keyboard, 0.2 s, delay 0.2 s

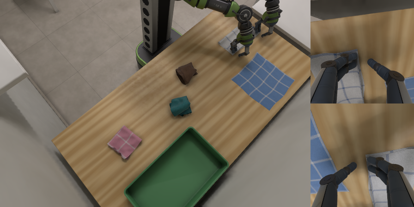R 488 944 650, 5 100 -7, -59 9 81, 25, tips 0 -22 145, 12 20 147, -12 20 146. L 652 944 791, 4 100 -7, 50 -8 -86, 24, tips 0 21 146, 12 -20 147, -12 -20 146. Base. Camera 1750, 1 94 33, 100 -1 0

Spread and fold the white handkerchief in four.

R> d5 s6 L> d5 s6
